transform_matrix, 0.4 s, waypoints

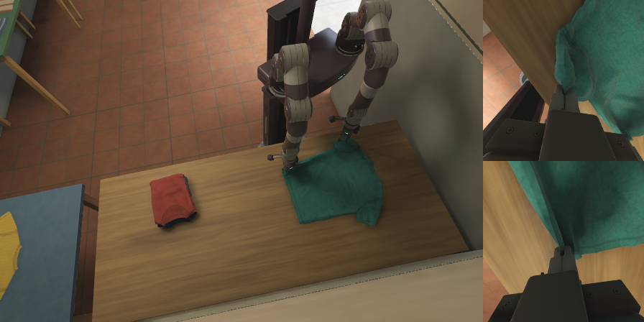R 264 -297 831, 0 0 -100, 92 -40 0, 5. L 314 27 892, 1 0 -100, 49 -87 1, 6. Base. Camera 641 -725 2073, -40 19 -90, 56 83 -7
right matrix: 0.400 0.917 -0.001 0.264 0.917 -0.400 0.002 -0.297 0.001 -0.002 -1.000 0.831; gripper: 0.005
left matrix: 0.874 0.485 0.005 0.314 0.485 -0.874 -0.003 0.027 0.003 0.005 -1.000 0.892; gripper: 0.006
base: 0.000 0.000 0.000

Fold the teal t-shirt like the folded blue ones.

right matrix: 0.399 0.917 0.000 0.270 0.917 -0.399 0.002 -0.300 0.002 -0.001 -1.000 0.837; gripper: 0.007
left matrix: 0.756 0.654 0.003 0.340 0.654 -0.756 -0.003 0.014 0.000 0.004 -1.000 0.917; gripper: 0.007
